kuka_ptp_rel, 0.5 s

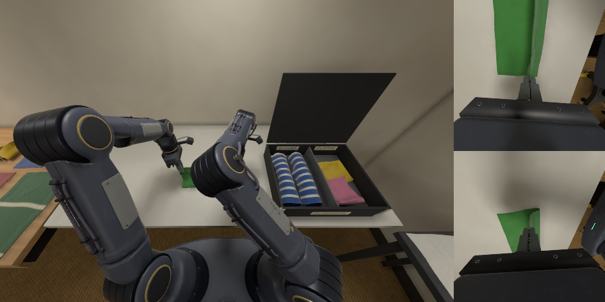R joints -59 71 -77 83 57 86 68, 477 -22 117, -18 19 -97, -98 -10 16, 2. L joints -13 32 -19 97 -2 61 -86, 449 212 98, -15 -15 -98, -98 -9 17, 2. Torso joints 495. Base. Head 0 49. Camera 52 2 686, 66 0 -75, 0 -100 0

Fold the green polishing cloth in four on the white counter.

R: PTP_REL {A1 10.81, A2 6.15, A3 3.71, A4 -15.96, A5 0.69, A6 7.86, A7 6.20}
R: GRIP(0.0)
L: PTP_REL {A1 4.24, A2 9.95, A3 1.28, A4 -12.23, A5 2.39, A6 8.86, A7 -1.71}
L: GRIP(0.0)
